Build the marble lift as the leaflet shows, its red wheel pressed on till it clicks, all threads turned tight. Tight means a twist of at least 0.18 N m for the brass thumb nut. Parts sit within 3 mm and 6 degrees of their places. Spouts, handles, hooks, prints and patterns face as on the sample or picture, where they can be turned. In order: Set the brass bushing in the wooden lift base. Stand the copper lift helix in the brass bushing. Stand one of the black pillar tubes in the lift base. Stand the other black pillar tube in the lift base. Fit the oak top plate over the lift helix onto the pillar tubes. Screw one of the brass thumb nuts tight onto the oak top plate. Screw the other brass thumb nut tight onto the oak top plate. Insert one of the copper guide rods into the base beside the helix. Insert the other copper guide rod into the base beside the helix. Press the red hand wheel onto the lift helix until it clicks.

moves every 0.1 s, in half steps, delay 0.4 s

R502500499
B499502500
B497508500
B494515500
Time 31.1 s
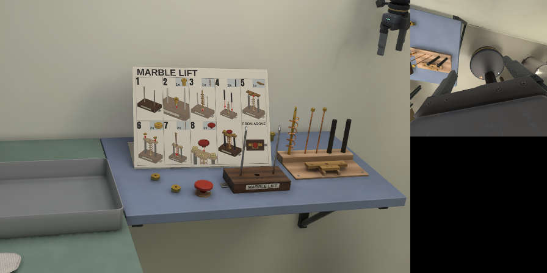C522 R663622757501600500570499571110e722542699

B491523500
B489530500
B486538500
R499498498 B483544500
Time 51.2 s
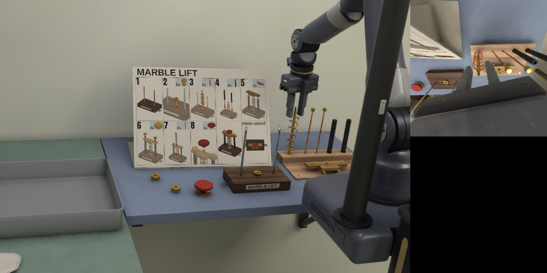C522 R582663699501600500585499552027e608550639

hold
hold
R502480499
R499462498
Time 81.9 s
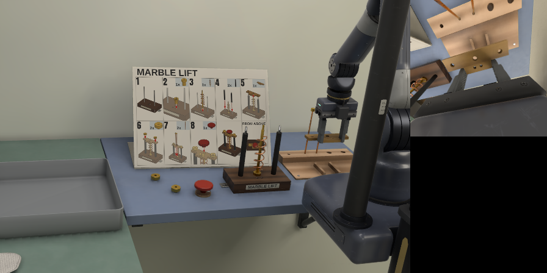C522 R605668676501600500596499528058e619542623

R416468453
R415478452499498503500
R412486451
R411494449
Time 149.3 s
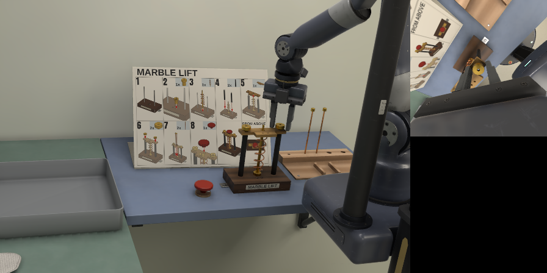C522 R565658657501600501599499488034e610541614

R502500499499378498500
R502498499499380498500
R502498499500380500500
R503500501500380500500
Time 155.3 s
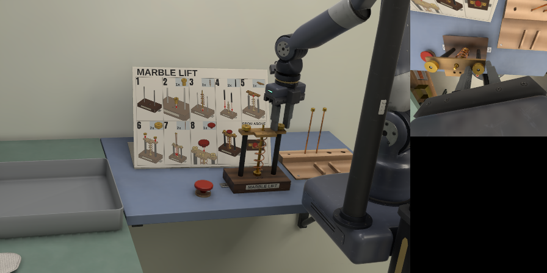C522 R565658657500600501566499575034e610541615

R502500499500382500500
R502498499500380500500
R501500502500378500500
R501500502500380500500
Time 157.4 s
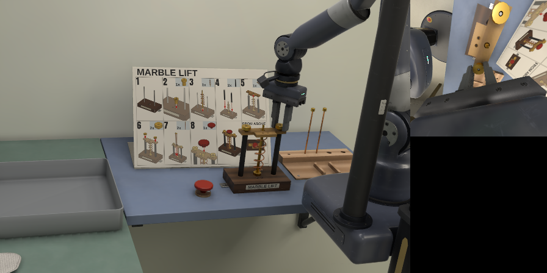C522 R565658657501600500436501577024e609542615

R502500499500540500500
R502500499500540500500
R502500499500544500500
R502500499500572500500
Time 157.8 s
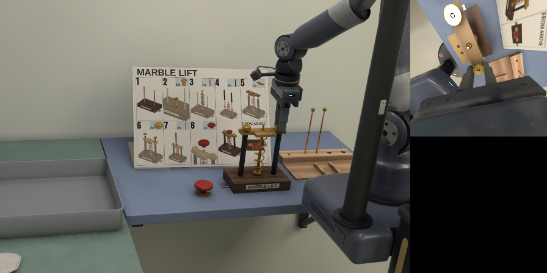C522 R565658657501600500490500599024e609542615

R502500499500602500500
R502500499500618500500
R503500501500620500500
R503500501500620500500
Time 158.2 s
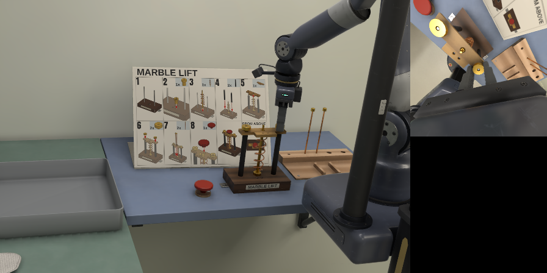C522 R565658657501600500523500597024e609542615

R503500501500620500500
R503500501500618500500
R503500501500614500500
R503500501500588500500
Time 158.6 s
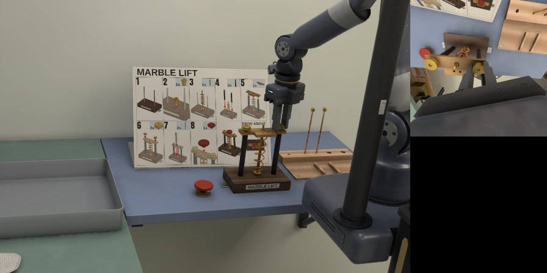C522 R565658657500600500589500545024e610542615

R503500501500558500500
R503500501500542500500
R503498501500540500500
R503498501500540500500
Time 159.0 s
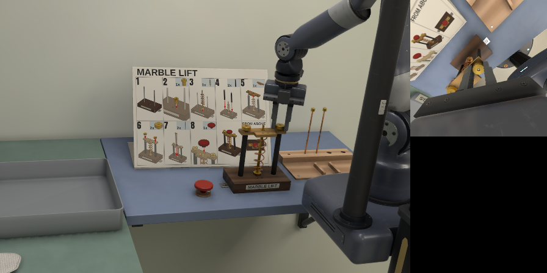C522 R564658657500600500593500462024e610542615

R503498501500544500500
R503500501500572500500
R503500501500602500500
R503500501500618500500
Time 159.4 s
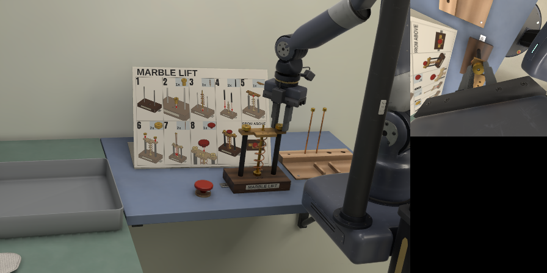C522 R564658657500600501575500434024e610542615

R503500501500612500510
R503500501500574500500
R503498501500522500500
R502498499500466500500
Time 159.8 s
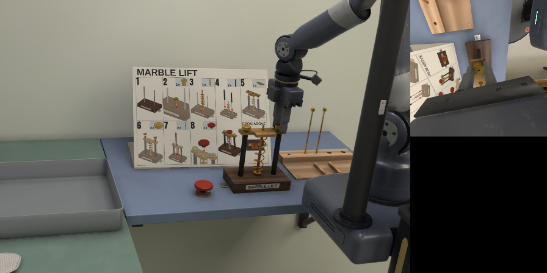C522 R564658657500600501525501403024e610542615

R502498499500426500500
R502500499500410500500
R502500499500408500500
R500500500500406500500
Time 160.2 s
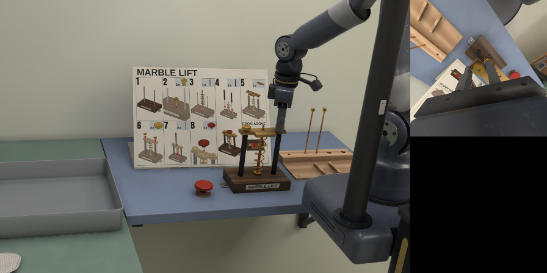C522 R565658657501600501493501400034e610542615

R501498502500414500500
R503498501500446500500
hold
R502500499
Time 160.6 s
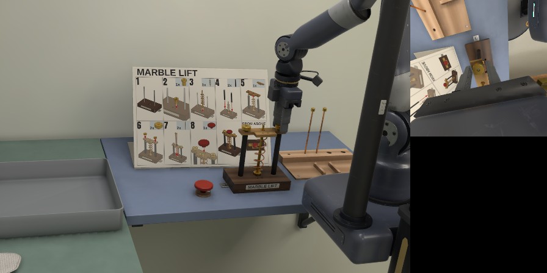C522 R565659657501600501550500413034e610542615

hold
R500500500500500500485
R502500499500502500500
R502500499500510500500
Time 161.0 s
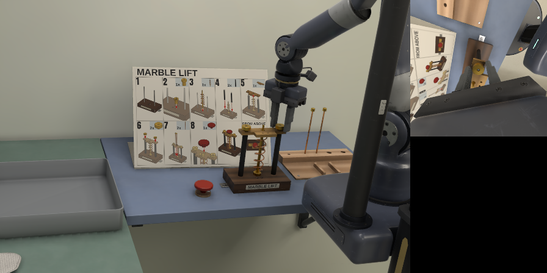C522 R565658657501600501575500434034e610541614

R503500501500540500500
R503500501500572500500
R503500501500590500493
R503500501500592500500
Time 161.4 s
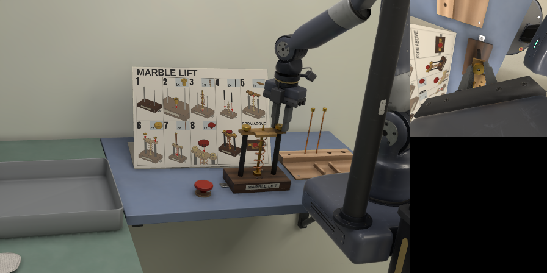C522 R564658657501600501573500432025e610542615

R503500501500592500500
R503500501500592500500
R502500499500478500500
hold
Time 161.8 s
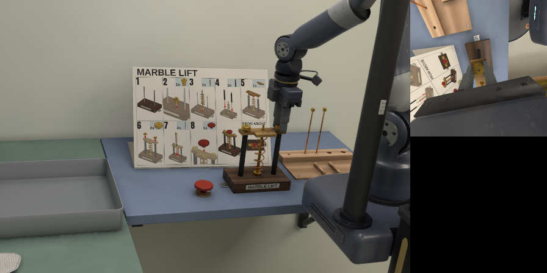C522 R564658657501600501514501401025e609542615

hold
hold
hold
R500500500500510500500
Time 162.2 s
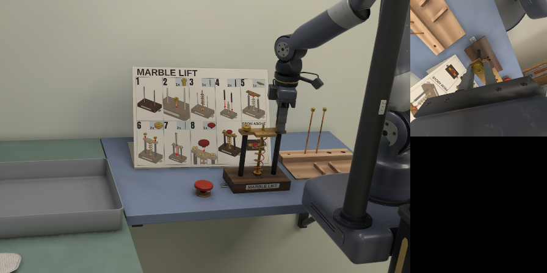C522 R565659657501600501514501401024e609542615

R500500500500520500500
R500500500501518502500
hold
hold
R500498500500510500500
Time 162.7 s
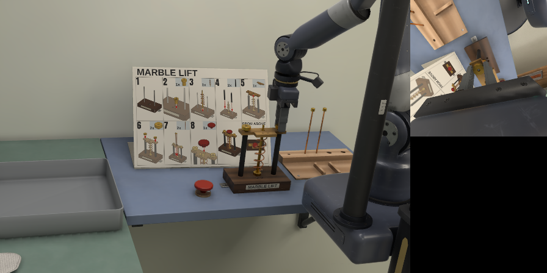C522 R565659657501600501510501401024e609542615

R500498500500518500500
R500498500500514500500
hold
hold
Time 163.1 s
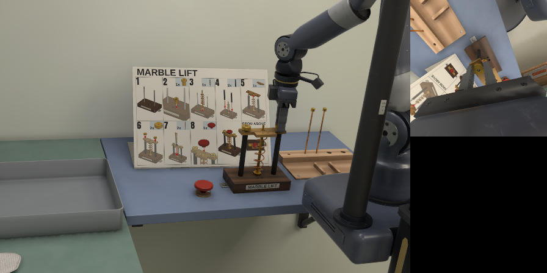C522 R565659657501600501505501400024e609542615

R500500500501508502500
R500500500501512502500
R500498500500510500500
hold
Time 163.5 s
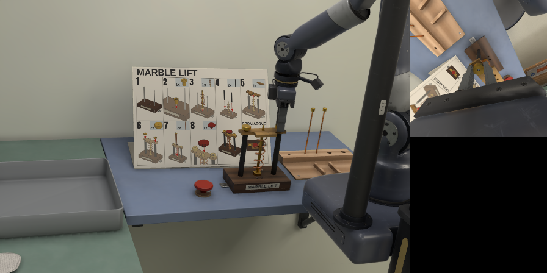C522 R565659657501600501497501400024e609542615

hold
R503498501501502502510
hold
R502500499
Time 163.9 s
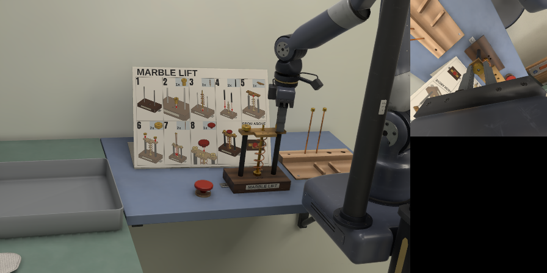C522 R565659657501600501492501400024e609542615

hold
hold
hold
R503482501500498500492
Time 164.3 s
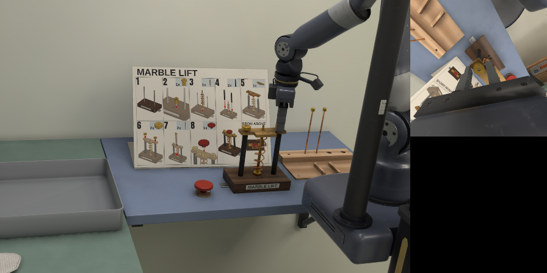C522 R564658657501600501491501400034e610541615

R505466504500492500500
R513466518500476500500
R521474534500460500500
R530484545498448501500
R535490549499440503500
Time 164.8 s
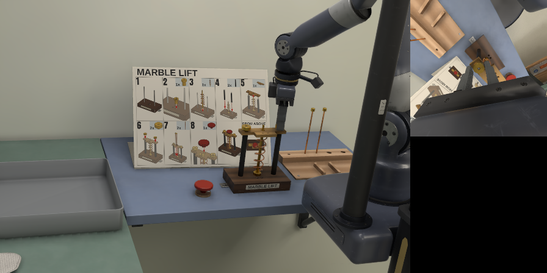C522 R565654658501600501496501400026e611541613

R534494552501438502500
R537494553501438502500
R537494553500438500500
R537496553500438500500
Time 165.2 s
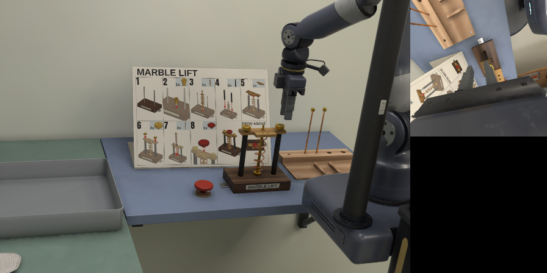C522 R572651667499600500535501406026e614541614

R534496552501438502500
R534498552501438502500
R537498553501438502500
R537498553500438500500
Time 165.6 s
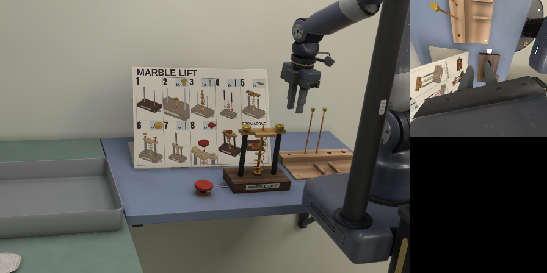C522 R578650677499600500569500428026e614542619

R536500551500438500500
R536502551501440502500
R536506551501438502500
R532510548503440501500
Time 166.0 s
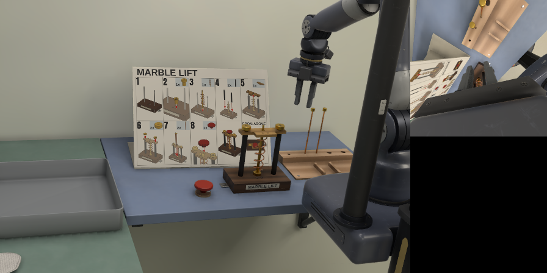C522 R586650689498600498594501466026e615543625

R527518540502448499500
R519526526500462500500
R509536511500478500500
R503538501
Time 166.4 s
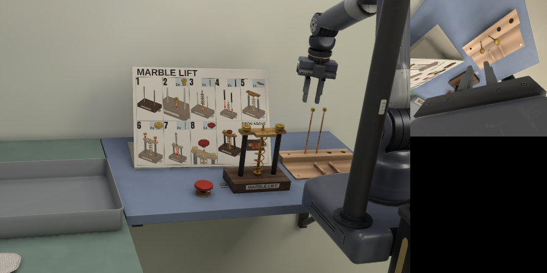C522 R594651700498600497599502511026e616546633

R501522497
R501508497
hold
hold
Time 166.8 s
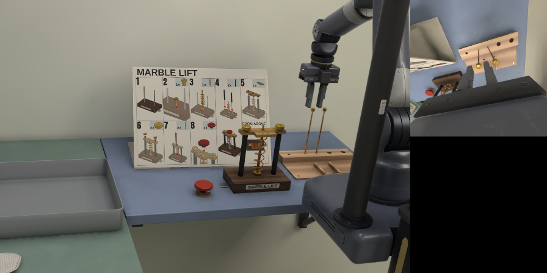C522 R596658703499600497596502529026e615549639

R502498499500500500474
hold
hold
hold
hold
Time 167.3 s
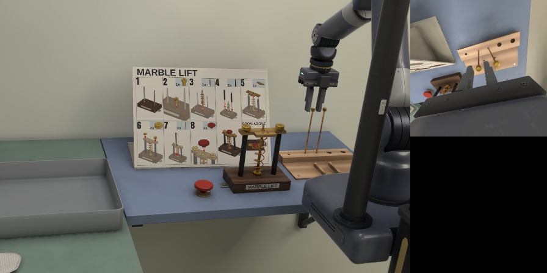C522 R596659703499600497596502529026e615549640

hold
hold
hold
R500480500
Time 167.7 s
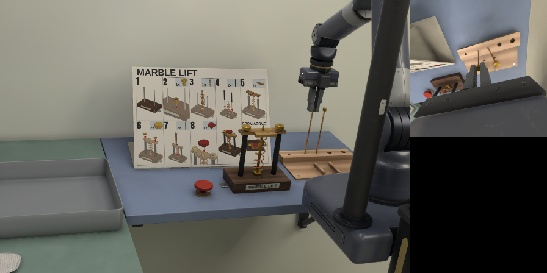C522 R596659703499600497596502529010e615549640

R500460500
R501442497
R499430494
R487420482
R476416465
R465420451502500499500
R458428441
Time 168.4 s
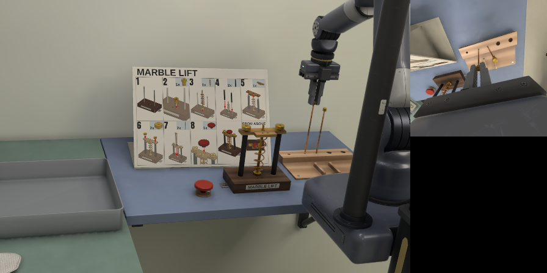C522 R596650703499600497596502529010e616546634

R451438434
R447444431500502500500
R446452429
R446456425500500500500
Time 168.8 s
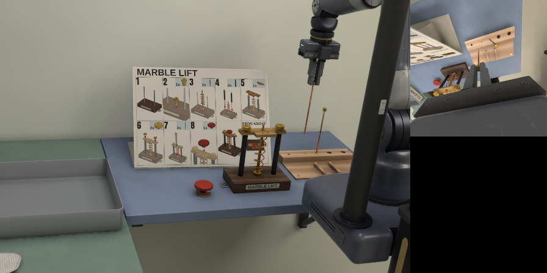C522 R588631693499600498596501529010e618542621

R446458425
R443460424500500500500
R441466425
R441470425500500500500
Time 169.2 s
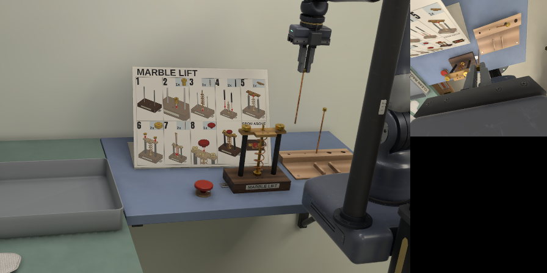C522 R578621680500600499596500528010e620539609

R443478424
R445488428
R456502442500500500500
R468518460
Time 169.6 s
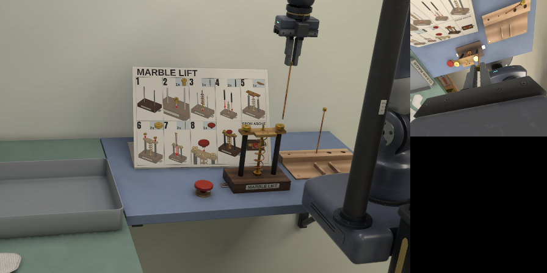C522 R563612662501600500596499528010e622539603

R484528479
R495528491
R502520499
R503508501
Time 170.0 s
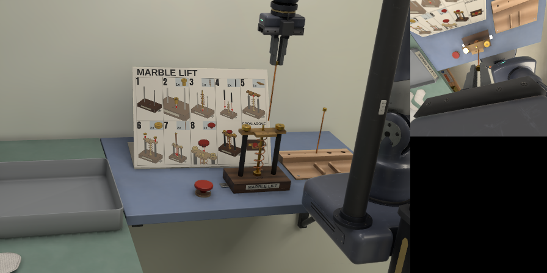C522 R553612649501600501596499528010e622539602

hold
hold
hold
R503504501
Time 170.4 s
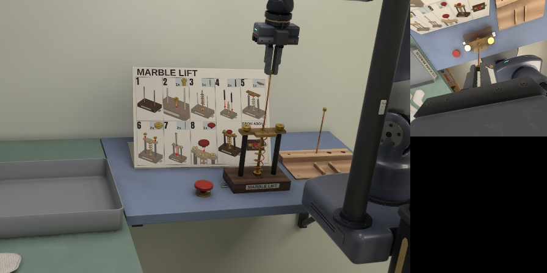C522 R552617648501600501596499528010e621539603

R503508501499500498500
R503510501
R501508502
R503506501
R502506499
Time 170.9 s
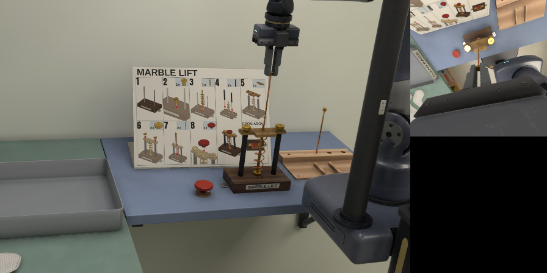C522 R552618648501600500596499528010e621539603

R502508499
R502508499
hold
hold
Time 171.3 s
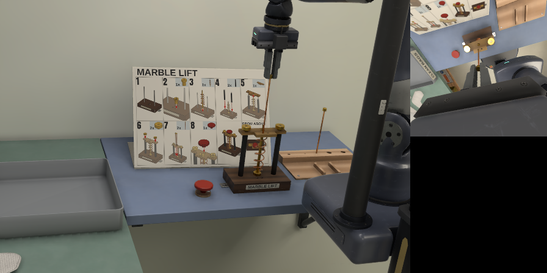C522 R552620648501600500596499528010e620539603

hold
R503526501
R503556501
R503576501
R502580499
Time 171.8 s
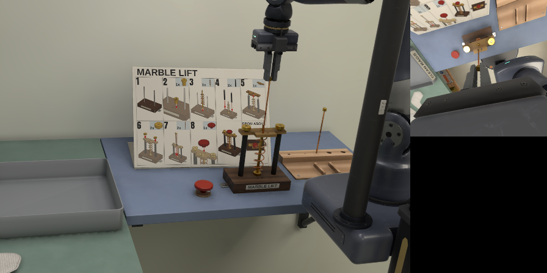C522 R552621648501600500596499528010e620539603

R502584499
R501584502
R503572501
R502556499
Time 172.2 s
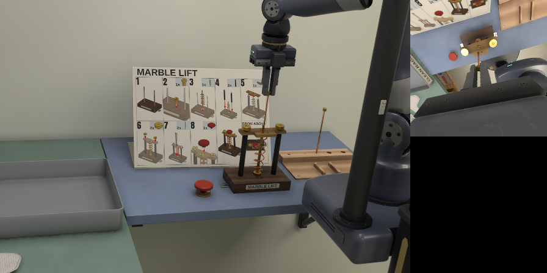C522 R552638648502600500596498528010e615540606

R502530499
hold
R503500501
hold
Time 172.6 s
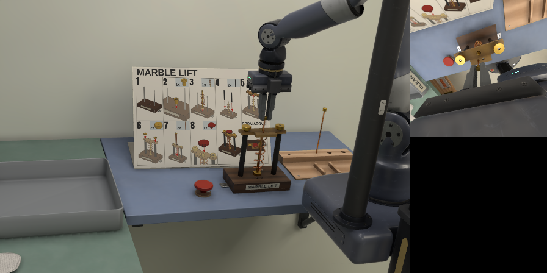C522 R552652648502600500596499528010e608541611

hold
R502502499
R502508499
R503510501
R503510501
R502510499
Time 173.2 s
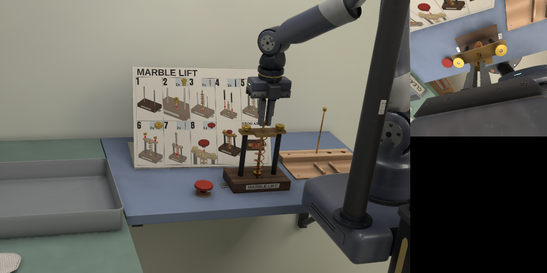C522 R552653648501600500596499528010e607542612

R502510499
R503510501
R503510501
R503510501
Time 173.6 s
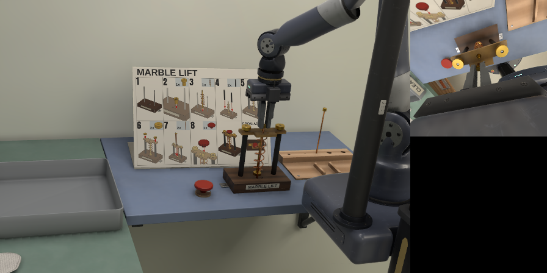C522 R552656648501600500596499528010e605542613

R502510499
hold
hold
R503500501
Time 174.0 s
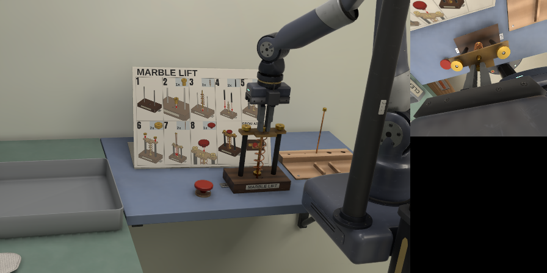C522 R552658648501600500596499528010e604543614

hold
R503500501500500500510
R503500501500500500508
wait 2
R500498500
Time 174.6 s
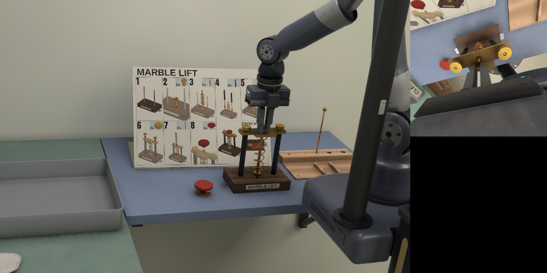C522 R552659648501600500596499528010e604543614

hold
hold
hold
R503480501500500500508
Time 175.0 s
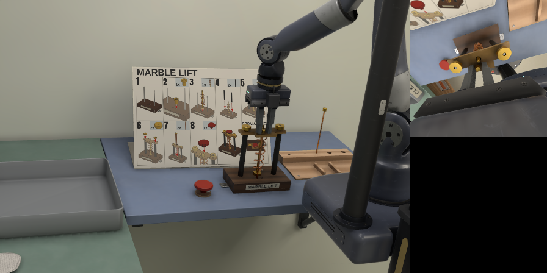C522 R552659649501600500596499528018e604543614

R506462503500496500500
R519464517501488502500
R533476534499478503500
R552484556498466501500
R565488571500456500500
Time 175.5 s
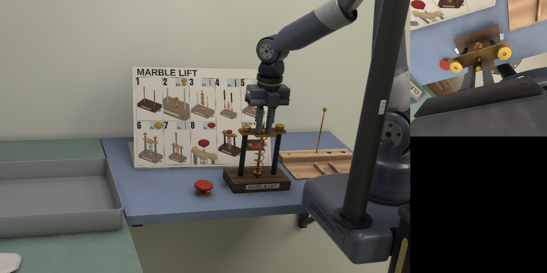C522 R552656649502600500596499529026e606542613

R572492579501452502500
R575494579501450502500
R575494579500450500500
R576496581500450500500
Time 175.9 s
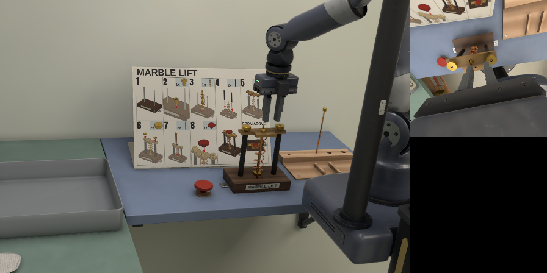C522 R563651660500600499586500551026e611541613

R576498581501450502500
R576498581501450502500
R576500581502450499500
R575502579502452499500
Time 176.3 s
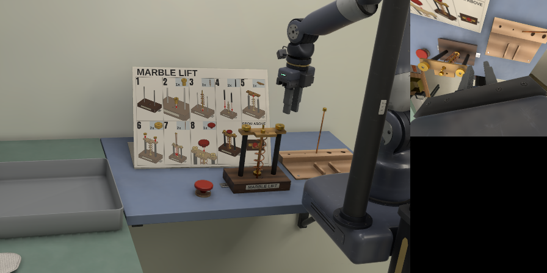C522 R579650677499600498562502579026e615541618

R572506579501452502500
R567512574501454502500
R551520554500464500500
R531528531502476499500
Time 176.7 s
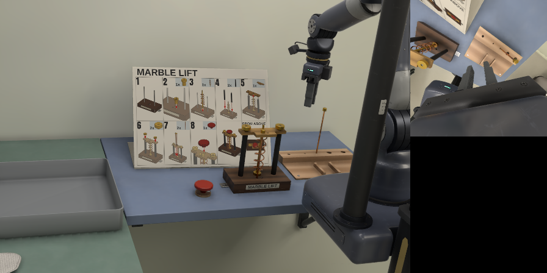C522 R593650691499600498533502594026e617544627

R514536513502488499500
R504540502
R499526498
hold
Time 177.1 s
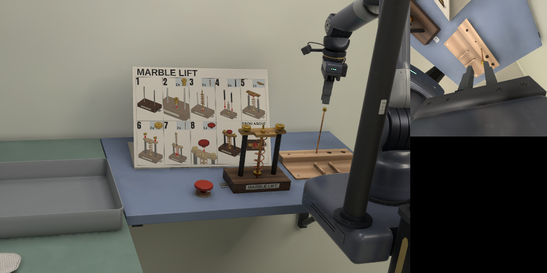C522 R607654705499600497503503600026e619547638

hold
hold
hold
R502500499500500500474
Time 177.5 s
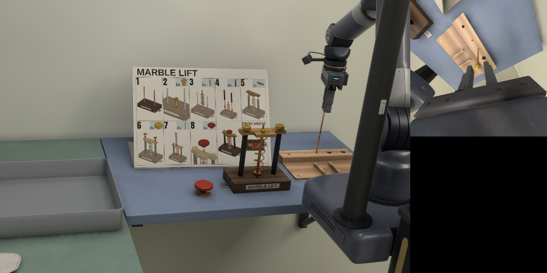C522 R607659706499600497501503600026e619549641

hold
hold
hold
hold
hold
